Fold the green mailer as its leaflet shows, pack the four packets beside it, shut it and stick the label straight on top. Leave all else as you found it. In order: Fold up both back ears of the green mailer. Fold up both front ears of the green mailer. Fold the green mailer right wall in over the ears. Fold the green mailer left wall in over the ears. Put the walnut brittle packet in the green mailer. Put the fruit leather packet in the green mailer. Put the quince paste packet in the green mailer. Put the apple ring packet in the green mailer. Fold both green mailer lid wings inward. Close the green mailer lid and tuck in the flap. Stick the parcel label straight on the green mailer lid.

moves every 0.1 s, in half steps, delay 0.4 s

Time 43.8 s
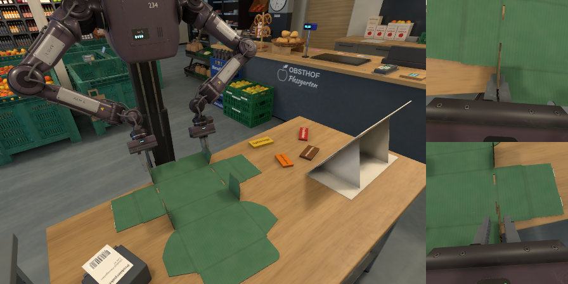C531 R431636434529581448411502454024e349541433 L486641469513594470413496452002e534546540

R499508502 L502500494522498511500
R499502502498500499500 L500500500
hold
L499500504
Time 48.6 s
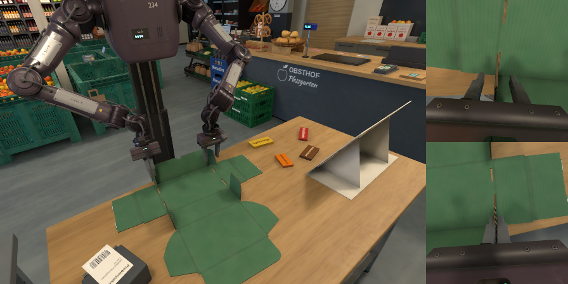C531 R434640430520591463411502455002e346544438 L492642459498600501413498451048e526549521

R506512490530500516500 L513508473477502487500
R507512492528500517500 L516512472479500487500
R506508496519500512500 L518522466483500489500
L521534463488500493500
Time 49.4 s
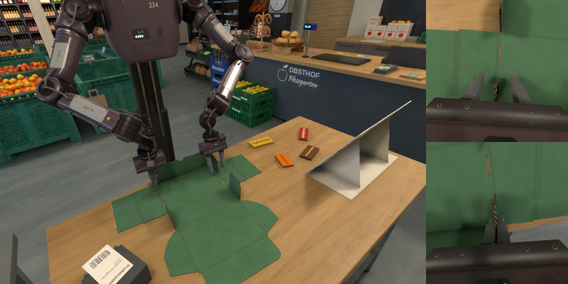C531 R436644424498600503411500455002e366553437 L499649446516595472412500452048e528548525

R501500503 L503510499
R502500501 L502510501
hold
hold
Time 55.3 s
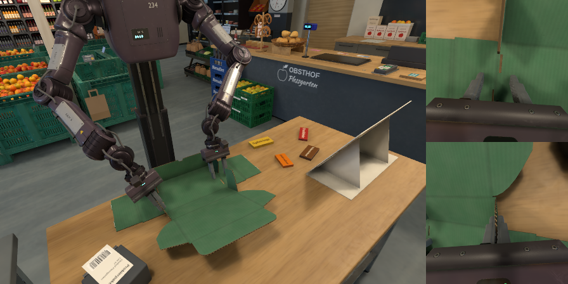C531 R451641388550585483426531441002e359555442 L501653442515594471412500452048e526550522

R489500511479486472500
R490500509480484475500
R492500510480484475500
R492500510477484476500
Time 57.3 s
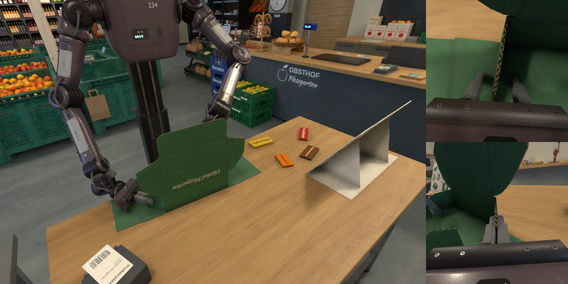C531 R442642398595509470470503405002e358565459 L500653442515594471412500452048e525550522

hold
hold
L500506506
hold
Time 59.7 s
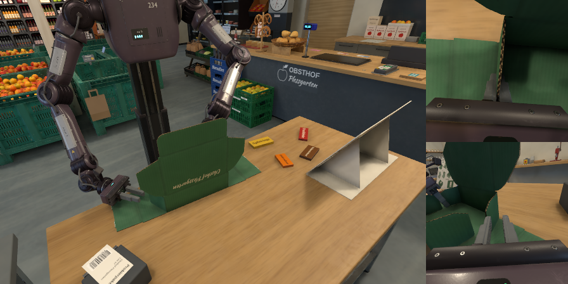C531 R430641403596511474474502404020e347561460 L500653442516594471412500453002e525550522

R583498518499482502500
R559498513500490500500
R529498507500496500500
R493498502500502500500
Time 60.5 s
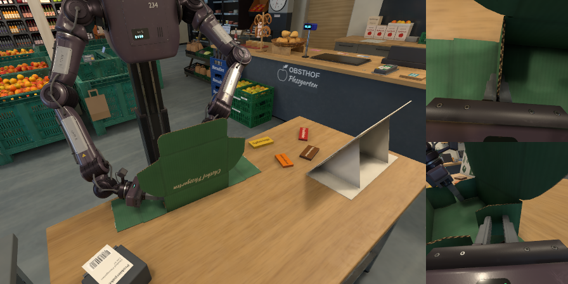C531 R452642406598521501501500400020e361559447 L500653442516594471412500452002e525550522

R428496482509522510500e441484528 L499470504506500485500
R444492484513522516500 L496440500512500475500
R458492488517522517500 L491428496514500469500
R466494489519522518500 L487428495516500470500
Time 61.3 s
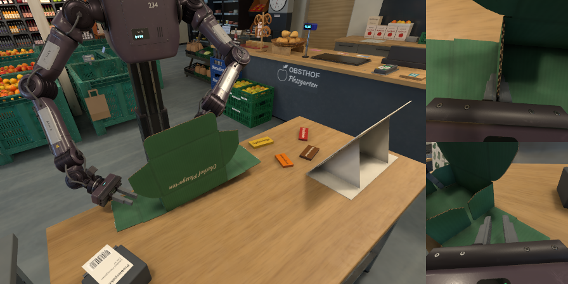C531 R423641399592533477473508404020e337553456 L499642442529593477413516453002e523550518

R472494493519520518500 L470436488515500467500e389534488
R473496492519518518500 L476452495512500475500e438512488
R474498490518518520500 L500496506502500494500e511498504
R475500492520520521500 L526540517490500513500e567490520
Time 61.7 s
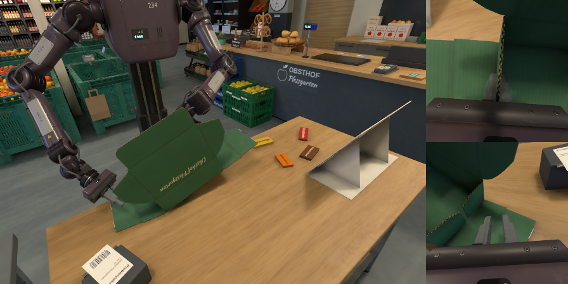C531 R416640396581550470458516411020e329546457 L495627439548587487419539456002e505559512

R475498492518520520500 L539562520484500524500e597476521
R475498492518518520500 L537570521483500526500e606460516
R471502491520518521500 L529572518485500526500e599452516
R470504490518518520500 L524574516485500526500
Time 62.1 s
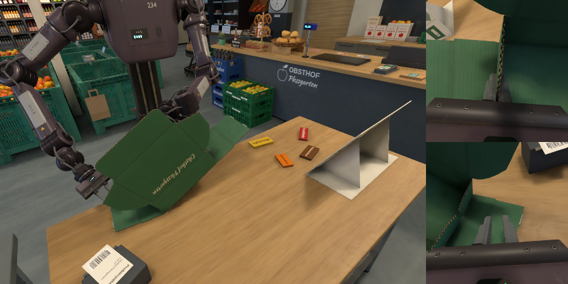C531 R410640394568565468442521421020e325540456 L490619437559581494425552460002e492564513

R470504490519518518500 L518576514483500526500
R471504493520520519500 L515570510484500524500
R472502493520520521500 L512558507486500518500
R476502495516516519500 L509546506489500513500
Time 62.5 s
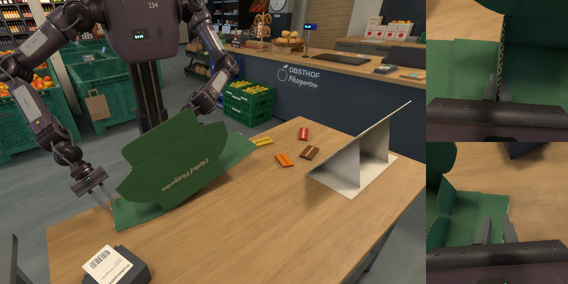C531 R404640392552580469428522434020e324537453 L497634440540590483416529454002e514557518

R486500497509508510500 L505530504493500508500
L503516503497500503500
hold
hold
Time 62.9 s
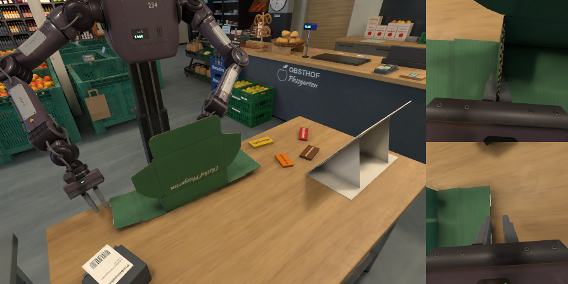C531 R397641389536590475416519449020e326537450 L500649442521594473412506452002e524552524

R501498503
L501506503
hold
R501500503
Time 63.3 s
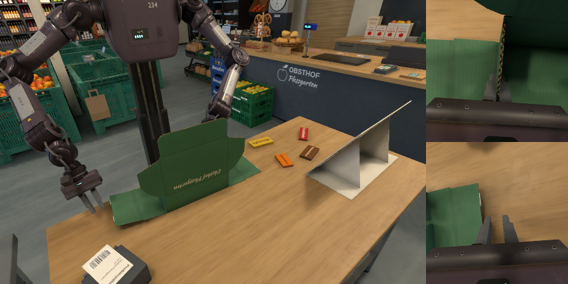C531 R395642389531593478414518453020e327537449 L500653442516594471412500452002e524552525

R507526498
R516562493499498502500
R520558497
R521528506
R517506511
R516500513
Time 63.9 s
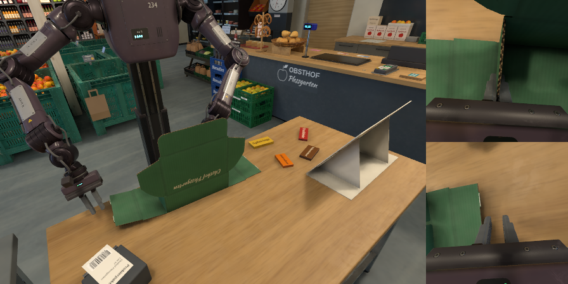C531 R396644388531593478414518453020e329539449 L500653442516594471412500452002e524552525

R515482510503500493500
R513460510508500486500
R521436513507500488500
R533416520
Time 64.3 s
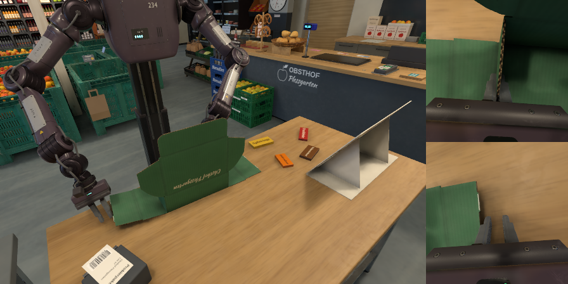C531 R400652389530593478414517452020e335545449 L500653442516594471412500452002e524552525

R542414525501500498500
R547424527
R553434530499500504500
R558442534494500509500
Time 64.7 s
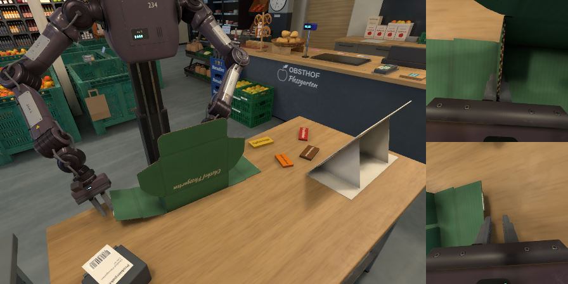C531 R403645391537591482415525453020e331542449 L500653442516594471412500452002e524552525

R563454536492500514500
R566466539491500518500
R568476540491500518500
R564484538492500516500e568552492
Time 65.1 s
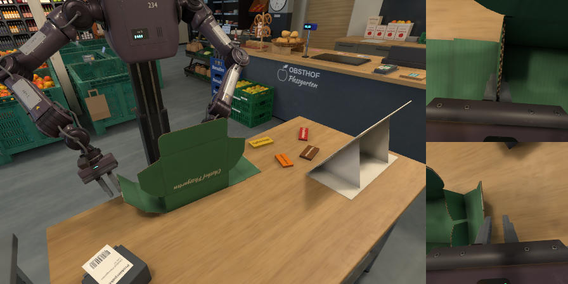C531 R413628396536591481415524453020e328537447 L500653442516594471412500452002e524552525

R555490530492500516500e566548496
R542494525492498514500e560536496
R526496517494500509500
hold
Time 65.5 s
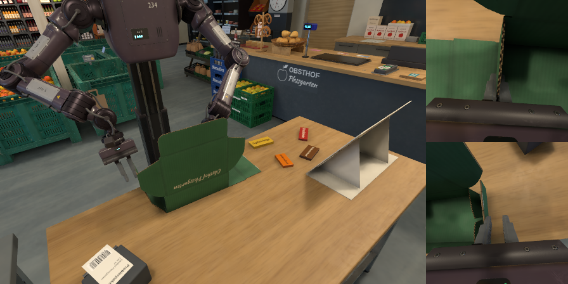C531 R427619404525593475413511452020e337544444 L500653442516594471412500452002e524552525

hold
hold
hold
R507504505500498500536
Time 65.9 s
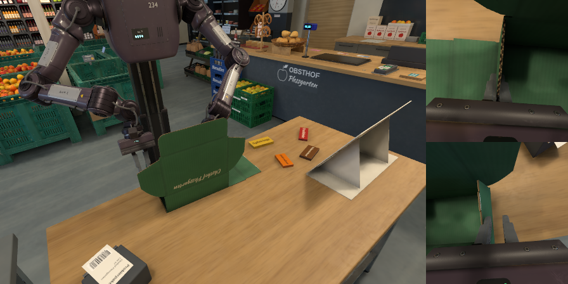C531 R436618409517594470413500452020e348551444 L500653442516594471412500452002e524552525

R512508509
R512512509504500495500
R510520506506500490500
R510534506508500486500
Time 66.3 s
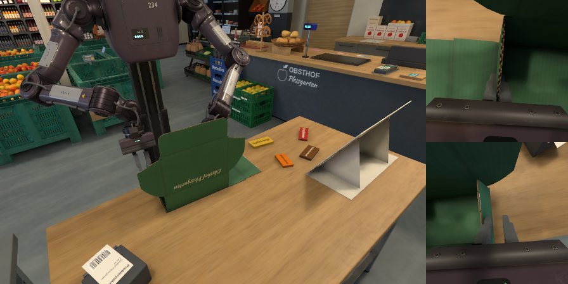C531 R436618409517594470412500452020e349552444 L500653442516594471412500452002e524552525

R514536508509500482500
R518542514513500479500
R520546514512500481500
R513550510508500486500
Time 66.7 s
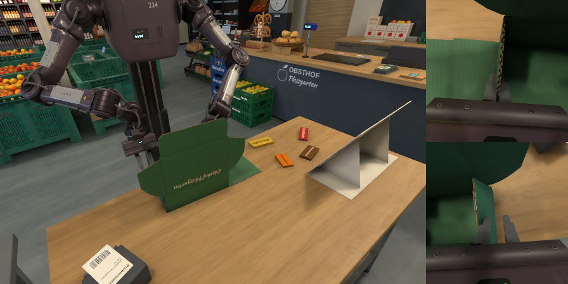C531 R439621410520594472413504451030e348552444 L500653442516594471412500452002e524552525

R508550507503500493500
R503538503500500500500
R499528502498500506500
R499528502494500510500
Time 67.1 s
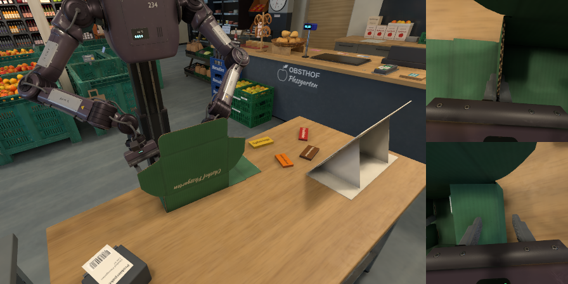C531 R443629412534592480415521453056e345552446 L501653442516594471412500452002e524552525

R497530501492500514500
R497534501492500516500
R497534501492500516500
R497530501492500516500
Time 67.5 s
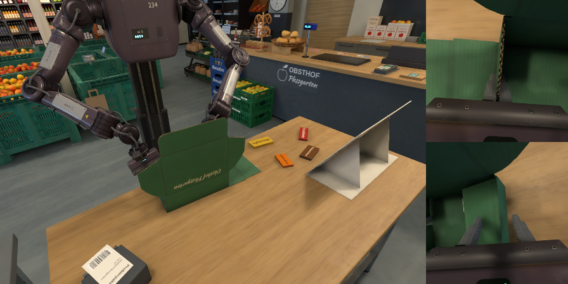C531 R444638413536591481415524453056e347554448 L501653442516594471412500452002e524552525

R496528499491500518500
R496522499492500514500
R494518498494500510500
hold
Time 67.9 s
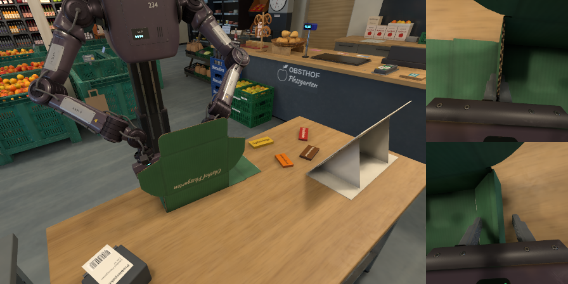C531 R444644413527593476413512452056e351556448 L501653442516594471412500452002e524552525

hold
hold
R498504499499500504460
R496508499496500505460
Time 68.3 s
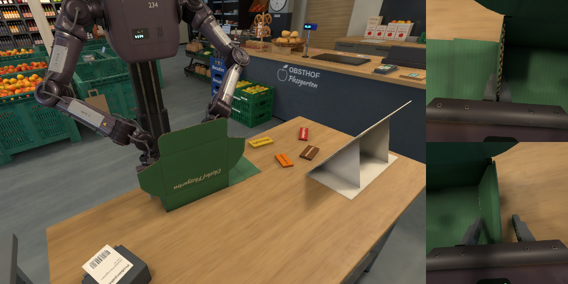C531 R443649413518594471413501451056e356558447 L501653442516594471412500452002e524552525

R496510499497500503460
R496512499499500504500
hold
R491508494497502503460
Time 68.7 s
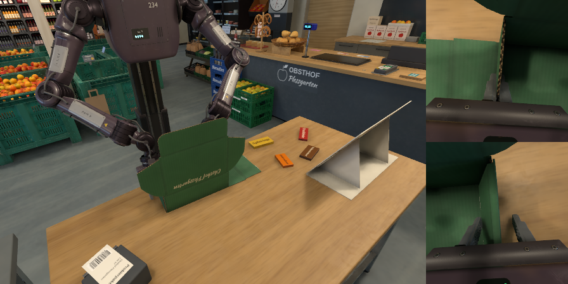C531 R443650413516594470413499451056e357558447 L500653442516594471412500452002e524552525

R487508490494504504469
R488510493494502504500
hold
hold
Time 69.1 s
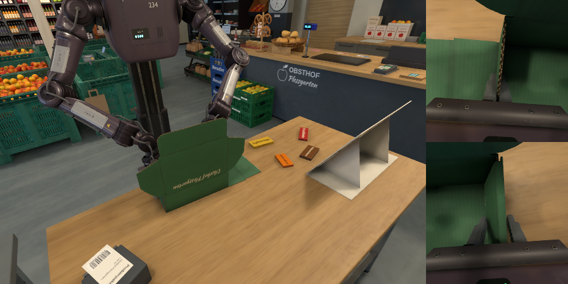C531 R444651413516594471413499450031e358559447 L500653442515594471412500452002e524552524

hold
hold
R499514502494500504511
R499516502
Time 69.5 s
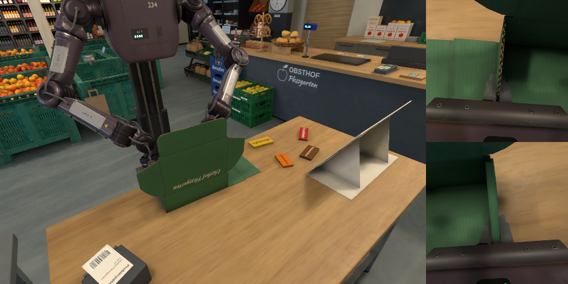C531 R442651412515595471413499451009e358558447 L500653442516594471412500452002e524552524

R499520502
R499522502
R499516502
hold
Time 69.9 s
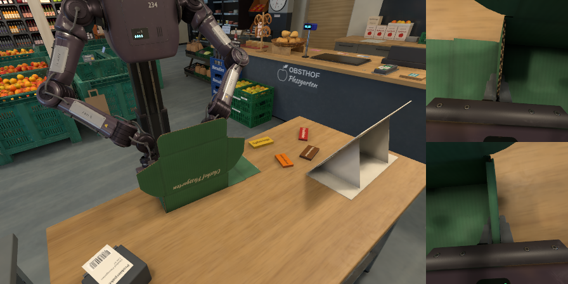C531 R442651412515594471413499451009e358558447 L500653442516594471412500452002e524552524

hold
hold
R502508501
R502502501
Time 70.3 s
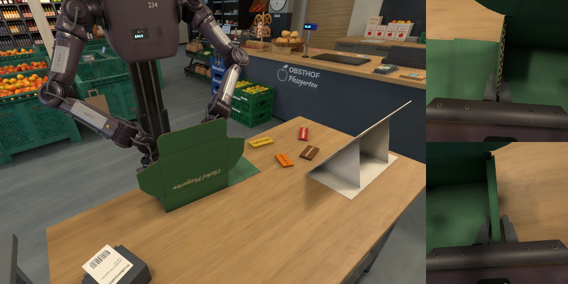C531 R442652412513595471413497451020e359559447 L500653442516594471412500452002e524552524

R502502501
hold
hold
R501504503494502498480 L503506503496500499522
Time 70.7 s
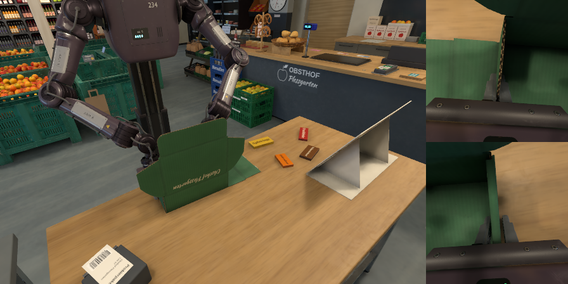C531 R442652412512595471413496451020e359559447 L500653442516594471412500452002e524552524

hold
hold
hold
R501506503498500499500
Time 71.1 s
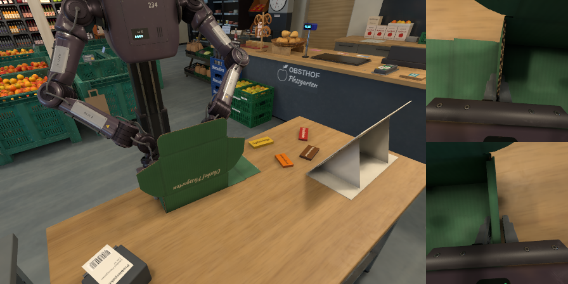C531 R442651412513594470413496451020e359559447 L500653442516594471412500452002e524552524

hold
hold
hold
L496478511499500497496
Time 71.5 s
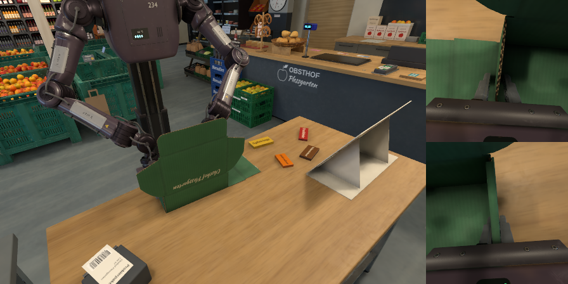C531 R442651412515594470413498451009e358558447 L500653442516594471412500452024e524552525

L492450520
L489434522496502499500
L489432523
R499506504 L495434524
R499500504493500506500 L503440525499500502500
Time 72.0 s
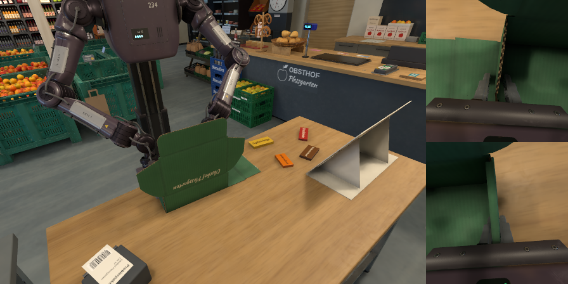C531 R442651412515594471413499451009e358558447 L500651443516594471412500452024e525552526

R500474504488500515500 L522452530499500504500
R504444506481500527500 L541466538499498504500
R510430508479500532500 L551478540498498506500
R513428510479500532500 L556486537498500506500
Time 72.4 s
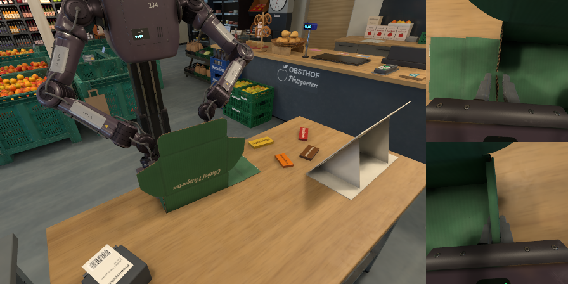C531 R443651412515594471413499451009e358558447 L498637448516594470412500453020e530548532

R517430511479500532500 L559488536496500505500
R521432513479500532500 L557488535496500505500
R522432515479502532500 L557492531497500507500
R525432518479502532500 L560496528497500507500
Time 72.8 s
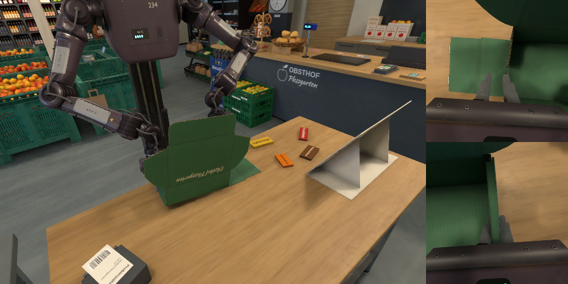C531 R444641413503593463414483452009e361560447 L506628456514594468412497452020e536542542

R529436518479500532500 L562504527496500505500
R528446517480500529500 L562512522496498505500
R505488504491500512500 L561516520498498506500
R477534489502500490500 L560516517498500506500
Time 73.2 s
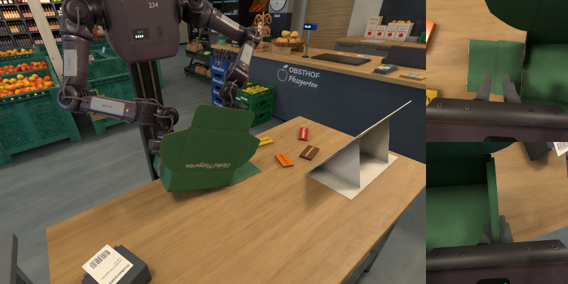C531 R449626415484587453420460455009e372564452 L519626463509594466413491452020e541534553

R461560480509500478500 L558516517496500505500
R459570479510500476500 L554516515497500503500
R464572482510500476500e442478468 L532518511
R469574486511500477500 L511520504
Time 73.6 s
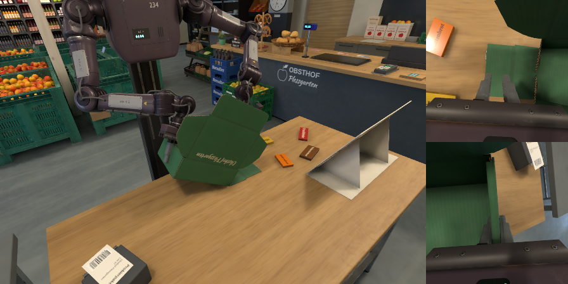C531 R454617418471579446427446459009e383566454 L534629468505593464414486452020e543528559

R477576489510500476500 L499522502
R480574490509500478500 L496522500
R484562492507500481500 L496522500
R488548493503500486500 L497520501
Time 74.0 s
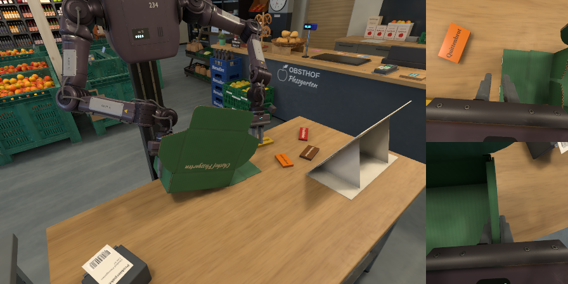C531 R447631415490590457417468454009e368563451 L545633471503593462414483452020e543527561

R493532495500500494500 L497520501
R494520498498500499500 L497518501
L499510502
hold
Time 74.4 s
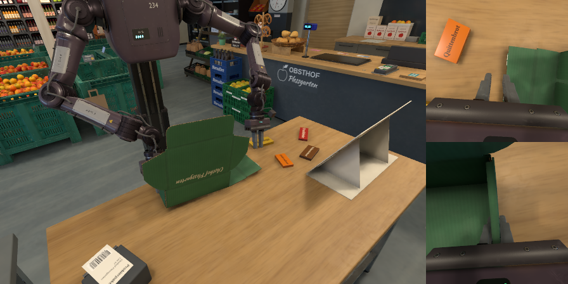C531 R443647413510594468413492452009e359559447 L545638471503593462414483452020e542530559

hold
hold
hold
hold
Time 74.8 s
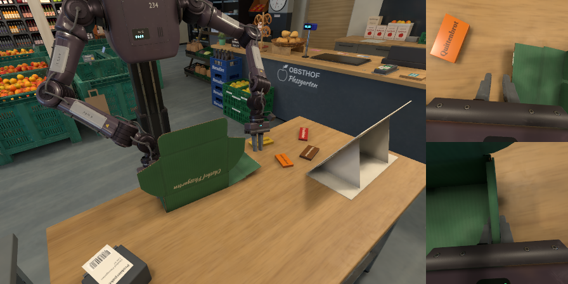C531 R443651412515594470413499451009e358558446 L545642471503593462414483452020e541532558

L496498499
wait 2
L498498499
hold
L498504499
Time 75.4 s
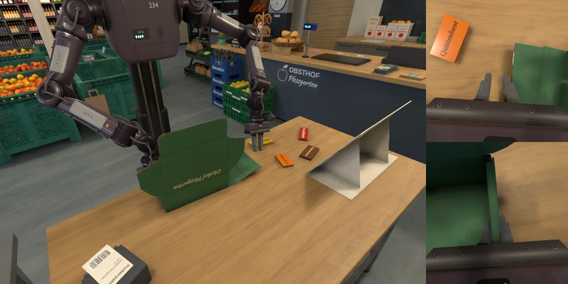C531 R443651412515594470413499451009e358558446 L545642471503593462414483452020e541532558

L498536493
L494566487499500502500
L488552487
L482522491
L484504492
L483496493
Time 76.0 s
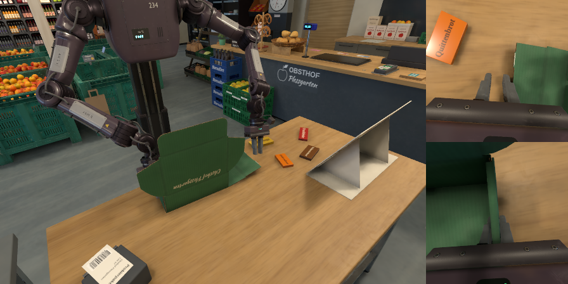C531 R443651412515594470413499451009e358558446 L544647469502593462414483452020e540535556

L483474493495500507500
L484452492492500514500
L474430485493500512500
L463414479
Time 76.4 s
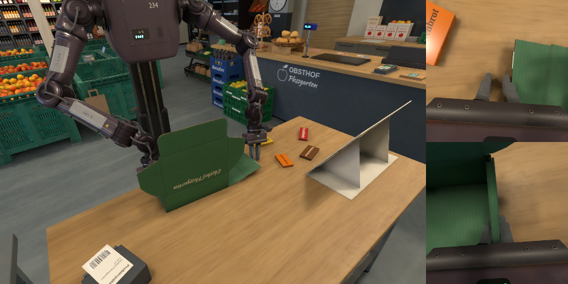C531 R443651412515594470413499451009e357558446 L541653467502592462414482452020e538540552

R497506501 L456416476
L451428472
L446438468504500495500
L442446466506500490500
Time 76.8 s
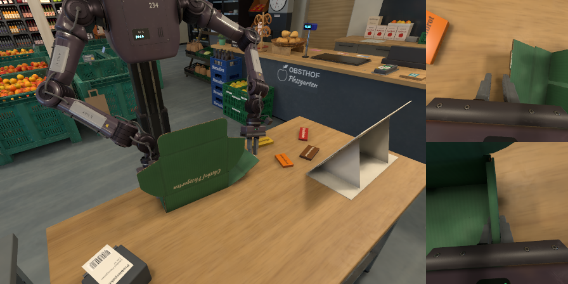C531 R443651412515594470413499451009e357558446 L537640465495591458416474453020e540535556

L435458463508500484500
L431468462509500482500
L433478463509500482500
L440486466511500483500
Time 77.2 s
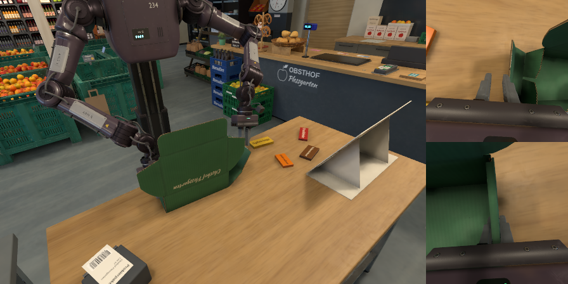C531 R443651412515594470413499451009e358558446 L526625459498591460415477453020e542532556

L451490472510500485500
L463494479507500488500
L478496489503500493500
hold
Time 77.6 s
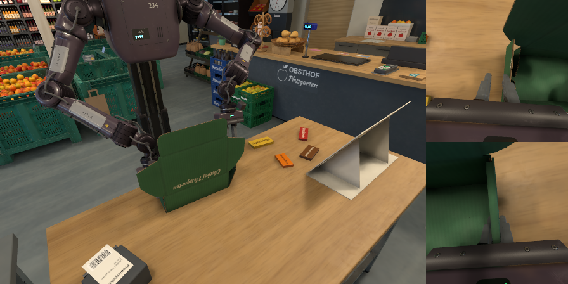C531 R443651412515594470413499451009e357558446 L512619451509593466413491452020e540537544

hold
hold
hold
hold
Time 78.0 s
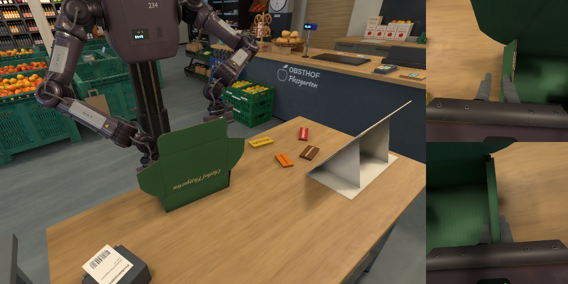C531 R443651412515594470413499451009e357558446 L506617447517594470413500451020e535542532

L499502502
hold
hold
hold
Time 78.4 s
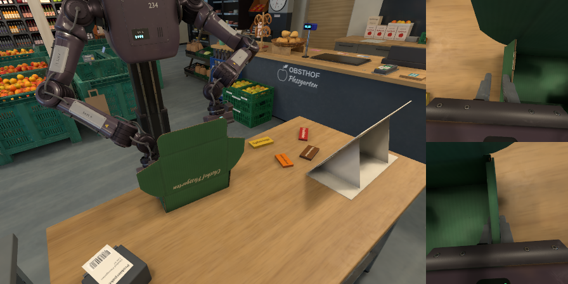C531 R443651412515594470413499451009e357558446 L506617447516594470413500451020e535542532

L494504498500500500536
L487508495
L487512495498500506500
L491520496496500511500
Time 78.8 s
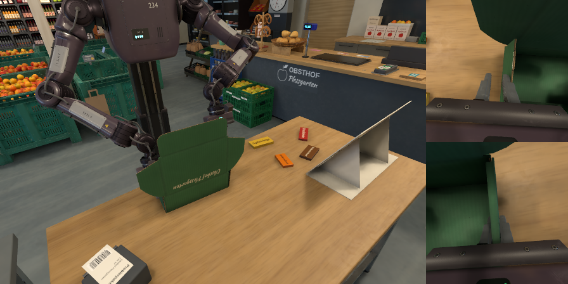C531 R442651412515594470413499451009e357558446 L506618447516594470413500451020e535542532

L491534496492500514500
L486538492489500517500
L481542493488500519500
L480546492488500519500
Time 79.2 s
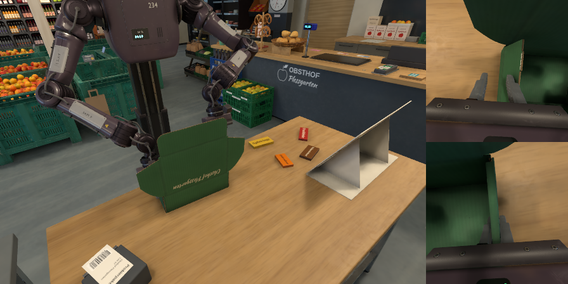C531 R442651412515594470413499451009e358558446 L504620446514594469413497451041e535543532

L485550494492500514500
L493550497497500507500
L497540501500500500500
L499530502502500494500
